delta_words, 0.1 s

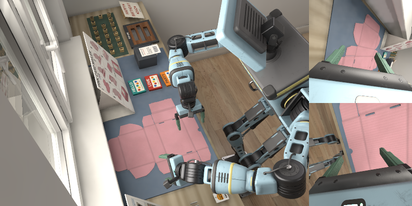R 124 1257 856, 12 97 -21, -95 6 -30, 110. L -5 1187 589, -52 72 47, -24 -65 72, 90. Base. Camera 1326, -3 79 62, 100 4 0

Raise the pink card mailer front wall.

R left 2 down 32 near 2 tipright 1 L right 5 down 5 away 5 tipaway 5 ccw 1 tipleft 3 B500500500
